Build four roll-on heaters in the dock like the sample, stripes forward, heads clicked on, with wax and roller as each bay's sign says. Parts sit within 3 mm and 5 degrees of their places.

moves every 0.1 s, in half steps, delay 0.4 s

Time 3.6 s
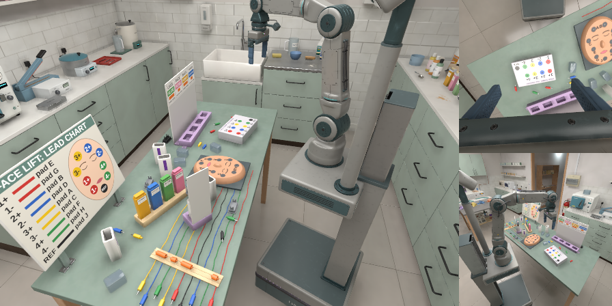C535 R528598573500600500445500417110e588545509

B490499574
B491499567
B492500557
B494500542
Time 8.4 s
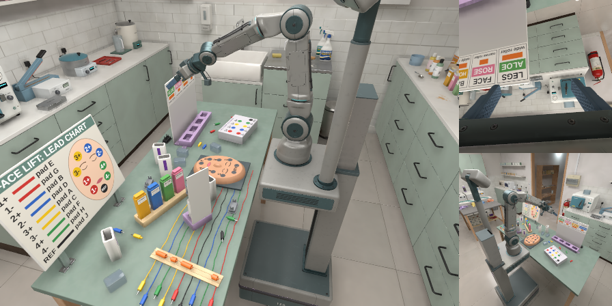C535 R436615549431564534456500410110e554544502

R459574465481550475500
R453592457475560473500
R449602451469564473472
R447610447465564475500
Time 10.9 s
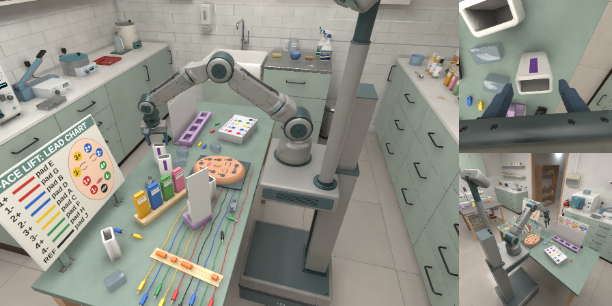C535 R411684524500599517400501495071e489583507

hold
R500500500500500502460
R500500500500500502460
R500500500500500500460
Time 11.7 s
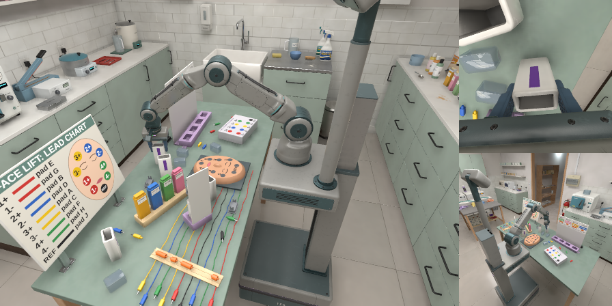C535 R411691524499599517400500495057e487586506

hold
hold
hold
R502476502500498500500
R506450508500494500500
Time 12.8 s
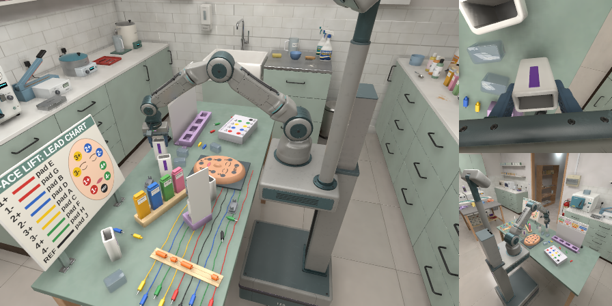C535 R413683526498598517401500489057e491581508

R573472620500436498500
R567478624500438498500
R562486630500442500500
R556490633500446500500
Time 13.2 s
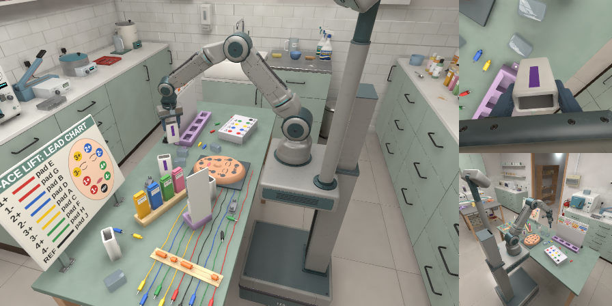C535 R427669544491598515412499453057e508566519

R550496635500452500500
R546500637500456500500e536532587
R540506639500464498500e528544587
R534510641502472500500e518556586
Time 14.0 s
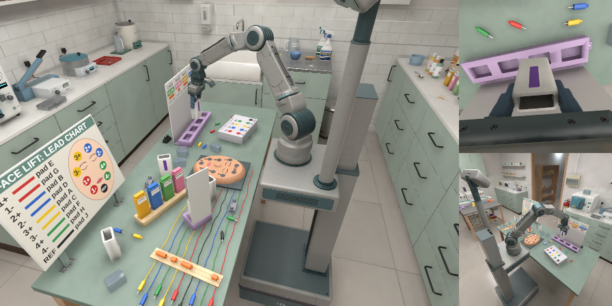C535 R450664596484599505466499406057e528569551

R502540576
R499536544
R496522516
R498508504502500500500
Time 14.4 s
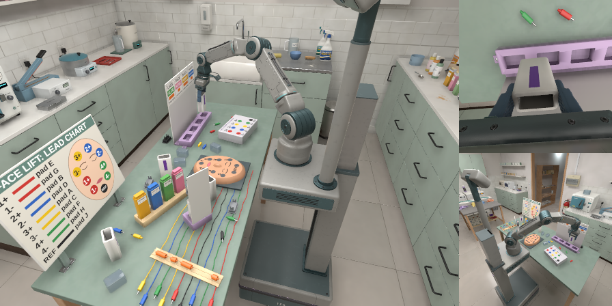C535 R454668624483599503475499403057e528584566

hold
hold
hold
R500508496
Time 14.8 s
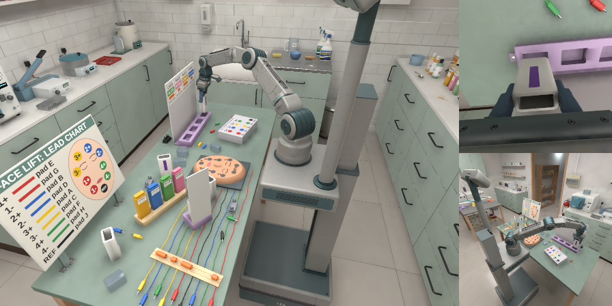C535 R454676635483599503474499403057e525596572

R500518494498500500500
R500524496
R500524498
R502522498
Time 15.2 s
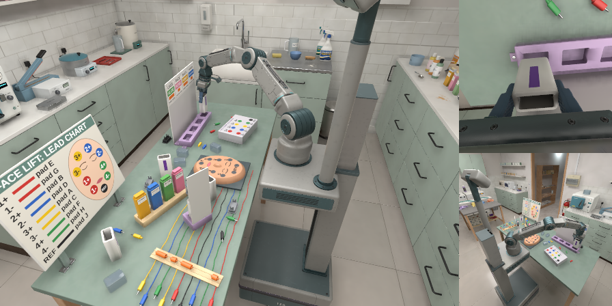C535 R454676635483599504474500403057e525596572

R502522498
R500522500
R500522500
R500522500
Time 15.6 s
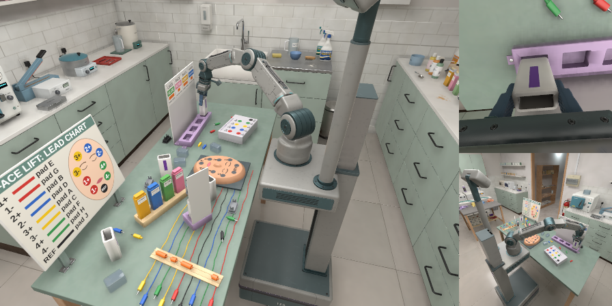C535 R454681634483599503474499403057e524597573

R500522500
R500514500
hold
hold
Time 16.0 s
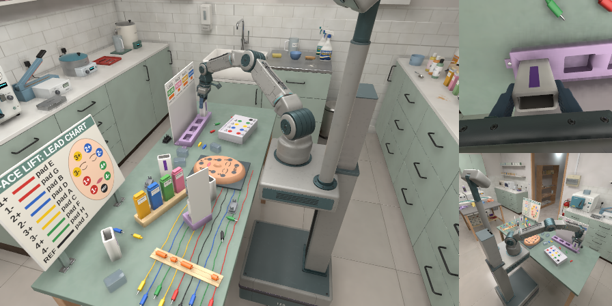C535 R454685634484599503474499403057e524599574

R500502500500500500510
hold
hold
hold
hold
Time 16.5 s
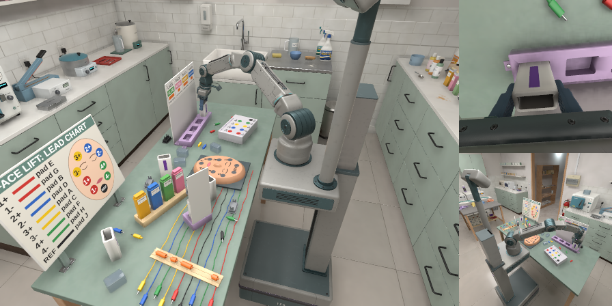C535 R454687634483599503474499403057e524600574

hold
R500478498
R500456498
R502442498
R504448494
R507454478500498500500
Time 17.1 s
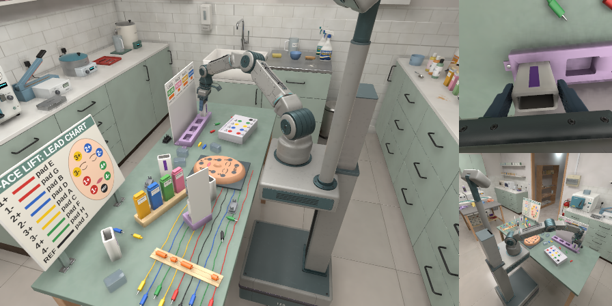C535 R454688634484599503474499403067e523600574

R511458452500494500500
R516460418500486500500
R517464389500482500500
R518470369500478500500e543412445
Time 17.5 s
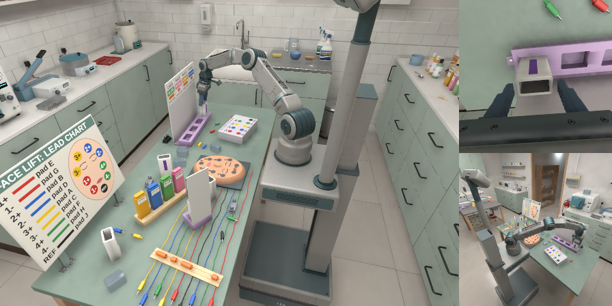C535 R455678634483599503474499403067e525595572

R518476361500476500500
R516482360498474500500
R514486360498476500514
R514488360498476498500
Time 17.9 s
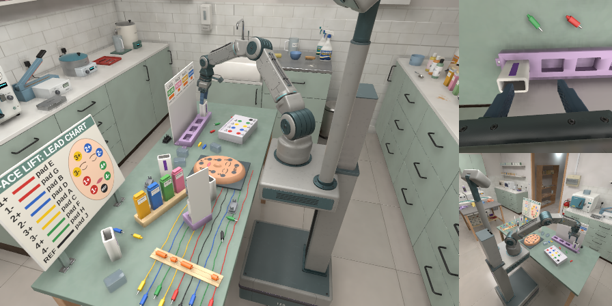C535 R457671619483598502482499402067e530580565

R514490360500474498500
R512492360500474500500
R512494358500474500500
R514496360498474500500
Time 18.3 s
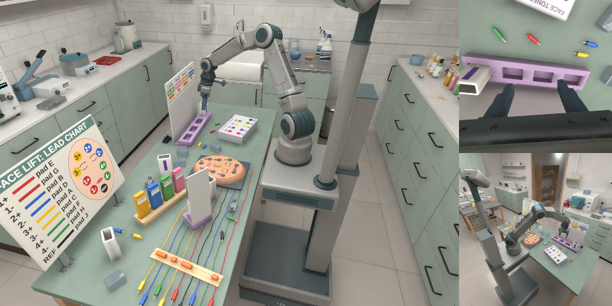C535 R461666591482598500499499400067e538565552

R512498360498474500500
R512500360498474500500e511476448
R512502358500474500500e509478450
R512504360500474500500
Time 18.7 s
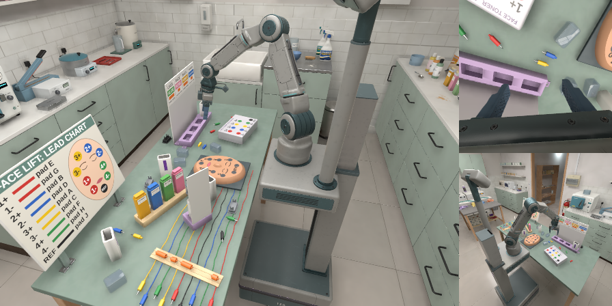C535 R464665563483598497516500401081e541556538

R512506360500476500500
R512506360498474498500
R512508360498474498500
R510512360498474500500
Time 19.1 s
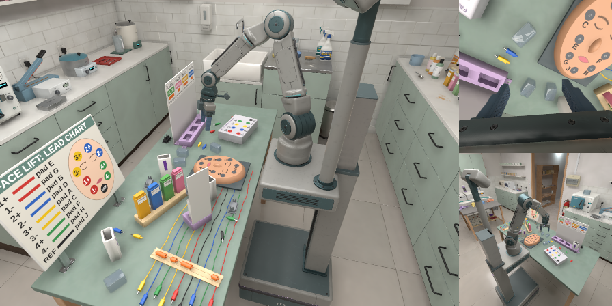C535 R467665535483598494534500406081e544550527

R510516360500474502500
R512518360500474500500
R512522364500476500500
R509530376498478500500
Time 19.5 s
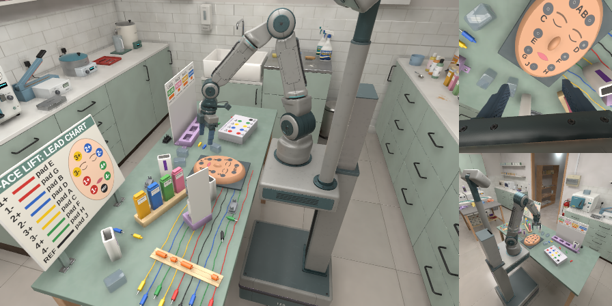C535 R470666507485599491550500413081e543548517

R507536394498480500500
R506536426500486500500
R503532458500492500500
R502520482
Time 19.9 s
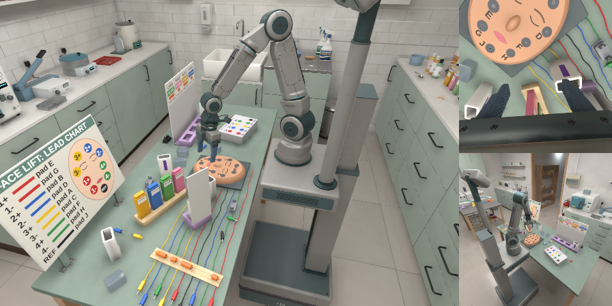C535 R473669479487599490564500423081e537549511

R500510496
hold
hold
hold
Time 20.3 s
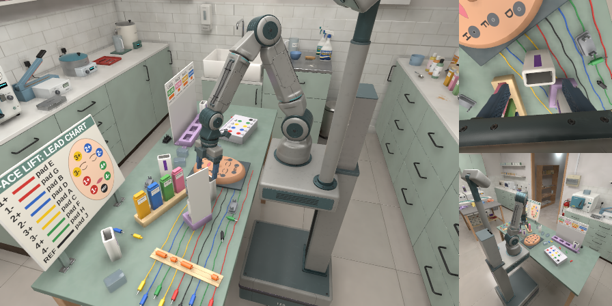C535 R474676462488599488572500430081e526552505

R504514500500498500500
R506532500500496500489
R506546498500496500500
R502546500
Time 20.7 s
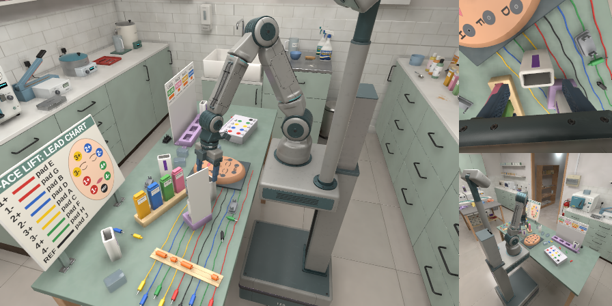C535 R474678462488599488572500431081e525553505

R502540500
R500532500
R500520500
hold
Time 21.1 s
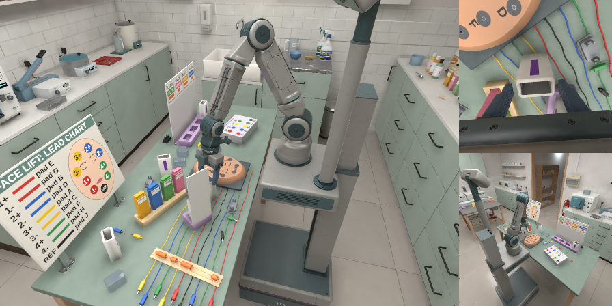C535 R475684462489599487573500432070e521554504

hold
hold
R500500500500500500460
R500500500500500500460
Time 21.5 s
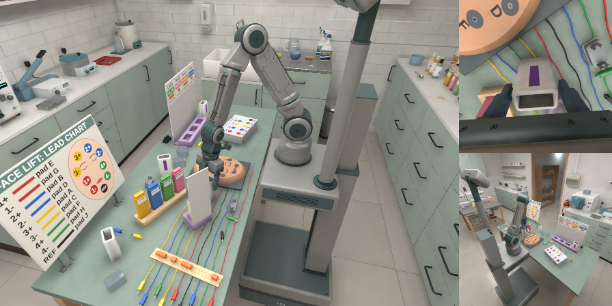C535 R475690461489599487573500432070e516557501

R500500500500500500460
R500500500500500500490
R500500502500500500490
R500500502500500500490
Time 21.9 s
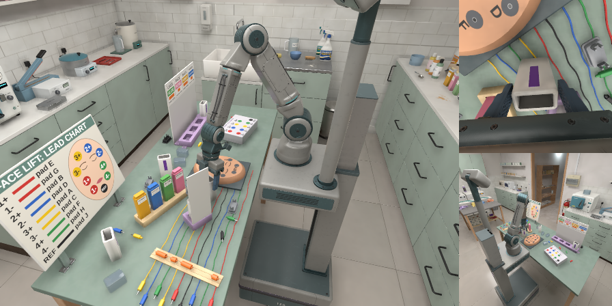C535 R475690461488599487573500432057e516557501

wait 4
R500478500
R500454502
R496424516500504502500
R493406536500508500500
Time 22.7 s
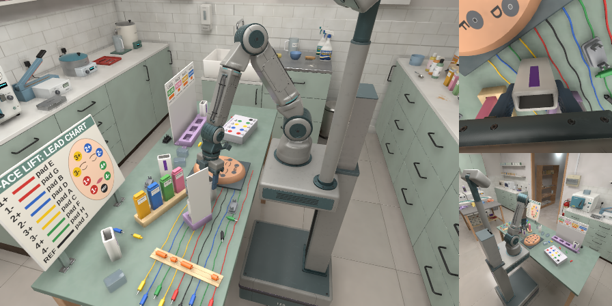C535 R475690462489599487573500432057e516557501

R486402564500514500500
R478412589498520500500e583472532
R473430609500526500500e569482524
R471446621500530498500
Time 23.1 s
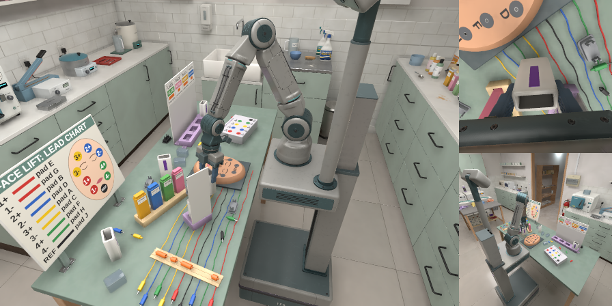C535 R474680464488598488572501431057e523554505

R469462627500530498500
R468472629500532500500
R468482633502532500500
R470488633502532500500
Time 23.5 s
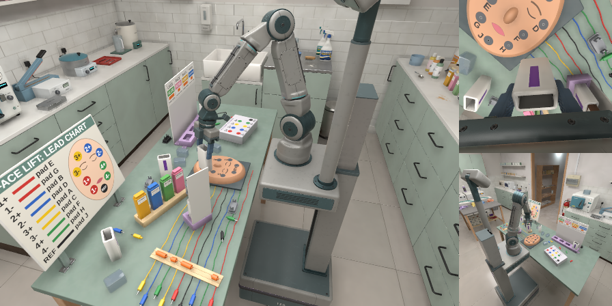C535 R470663482486598489561500421057e539548511

R470494633500532500500
R468500633500532500500
R468504635502532500500
R468508633502532500500
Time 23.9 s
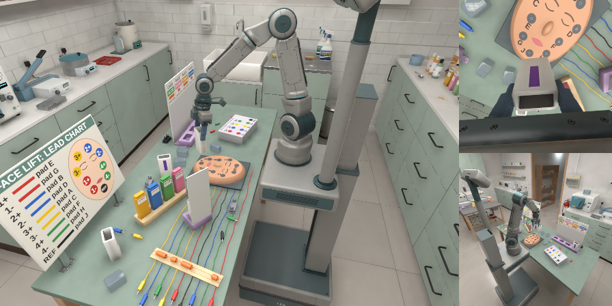C535 R463658508485599493543500410057e543548515

R468514633502532500500
R470518633500532500500
R470522631500532500500
R470526629502532502500e468546565
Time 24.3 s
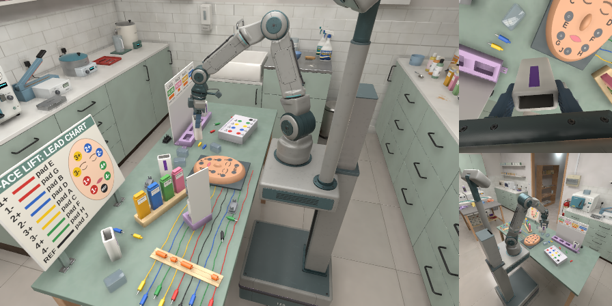C535 R457658534484599496522500402057e540551525

R469534627502532502500e464552565
R469540625502530500500
R473546611500526500500
R476548591500522500500
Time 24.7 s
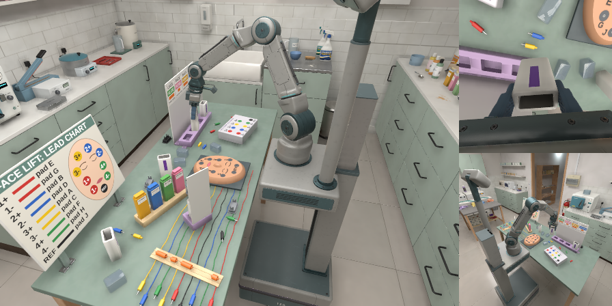C535 R450662561484599499499499400057e533558537

R486546560502514502500
R491538530502508502500
R494520508
hold
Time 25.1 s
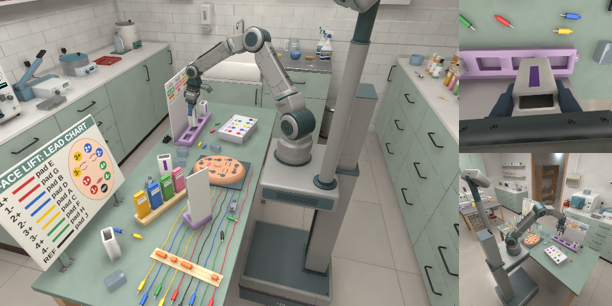C535 R444671585485599503480499402057e525569549

R500500500
hold
hold
R500508498
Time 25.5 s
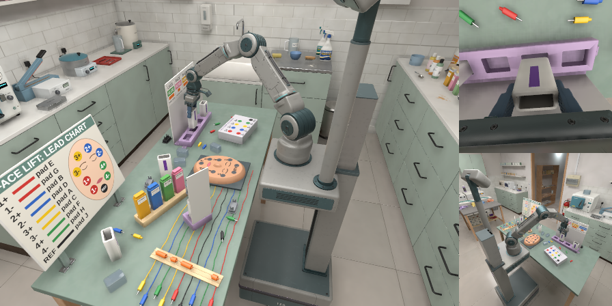C535 R443677591484599504474500403057e521576554

R502518496
R502524498
R502522500
R500524500
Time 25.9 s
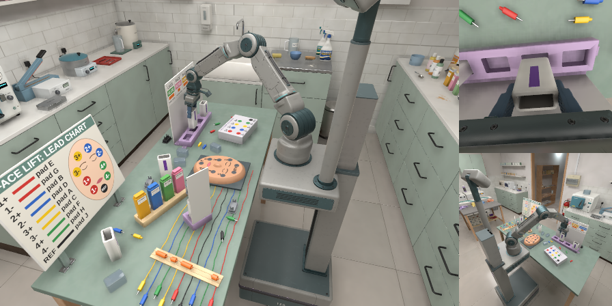C535 R443678591484599504475500403057e521576554

R500524498
R500526498
R500524500
R500516500
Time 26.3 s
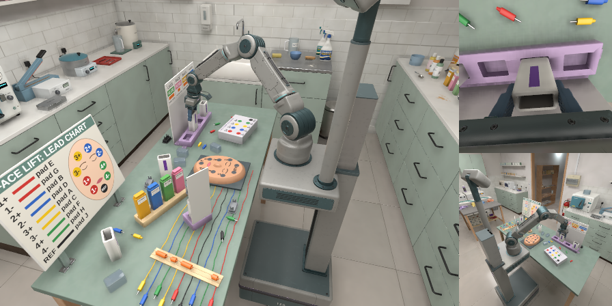C535 R443682591484599504475500403057e520577555

hold
hold
R500502500500500500510
hold
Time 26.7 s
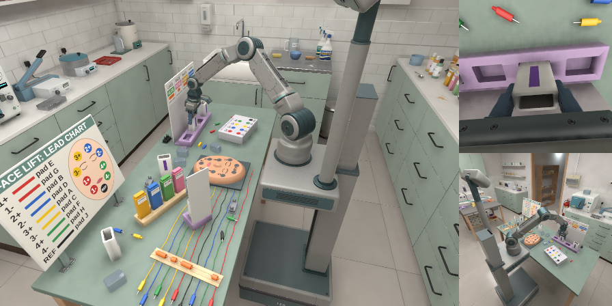C535 R443687590484599504475500403057e519580556

hold
hold
hold
hold
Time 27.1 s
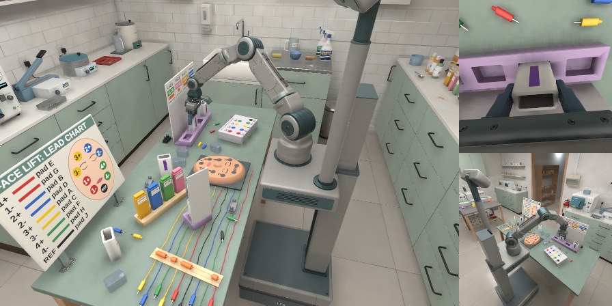C535 R443688590484599504475500403067e518580556

R500478500
R500456500
R500438498
R500440490
R493444464500496500500
R486450432500492502500
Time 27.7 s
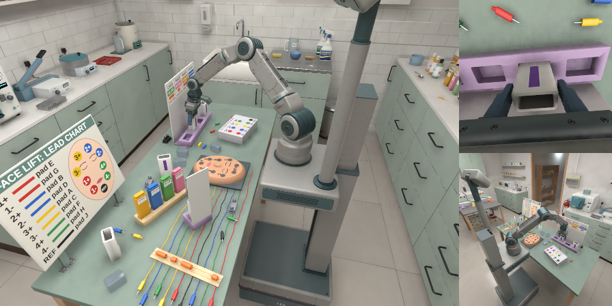C535 R443687590484599504475500403067e519580556

R479456399500488504500
R475462379500486504500e509460448
R472468367500484504500e505464446
R472474365500484504500e501468446
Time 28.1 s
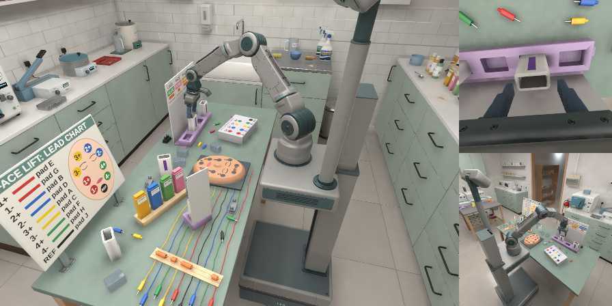C535 R443675588484599504475500403067e522574552

R470476363500484506500e496470444
R470480363500484506514e495476446
R470482363500484506500e491482448
R472486363500484504500
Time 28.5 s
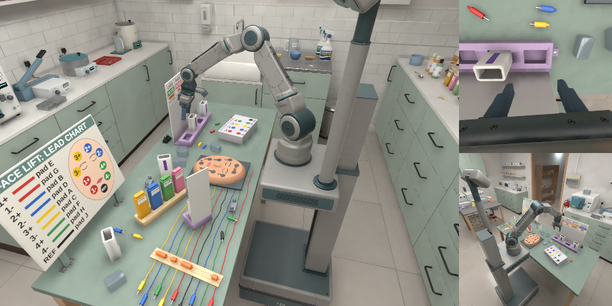C535 R438667565481598503484500401067e523566542

R470486363500482504500
R470488361500482506500
R470490361498484506500
R470492363498484506500
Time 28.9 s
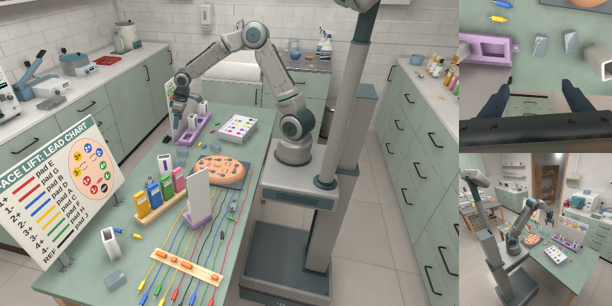C535 R433663538477597501495500400081e522560530

R468494363498484506500
R468494363500484506500
R470496361500484504500
R470498361498484504500e461520455
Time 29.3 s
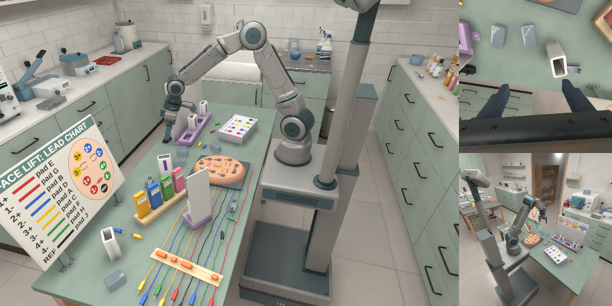C535 R427660510473596498507500400081e518559520

R468500363498484506500e459526455
R468502363498484506500
R468504361498484506500
R466506361498484506500
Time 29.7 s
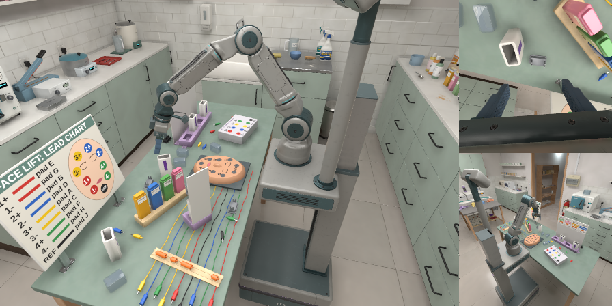C535 R421659482470595495518500402081e512561510

R466508363498484506500
R466510363496486506500
R464516363496486504500
R462520365498484504500
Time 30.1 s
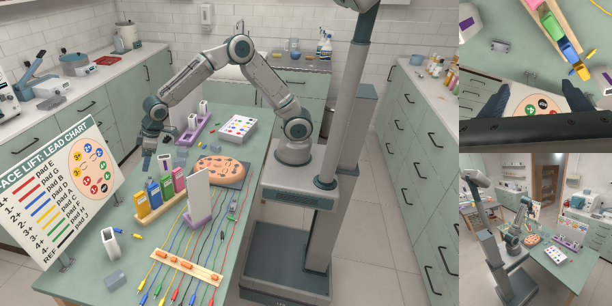C535 R415660454468594490529500404081e503567499

R460528367498484506500
R462534371498486506500
R463544387498488506500
R464550409498490504500
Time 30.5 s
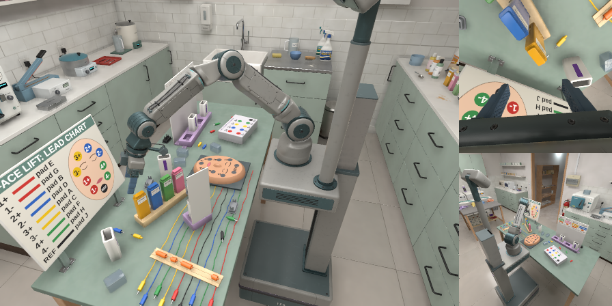C535 R408662426466593486539500408081e494577485

R468548441
R477540467498498502500
R488522486
hold
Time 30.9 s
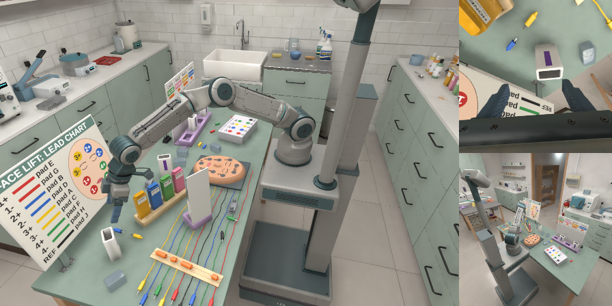C535 R401669401465592482548500412081e487595468

hold
hold
hold
R502518502
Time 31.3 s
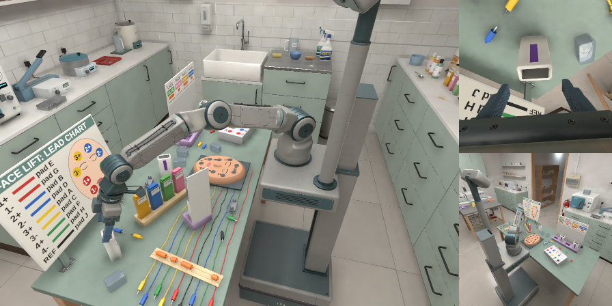C535 R396677392465592480550500413081e484609459

R506536502500502500489
R506550502500504500500
R502550500
R500546502
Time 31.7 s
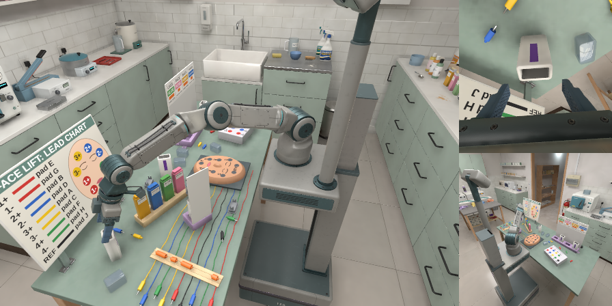C535 R396677392465591480550500413081e484609459

R500538502
R500520500
hold
hold
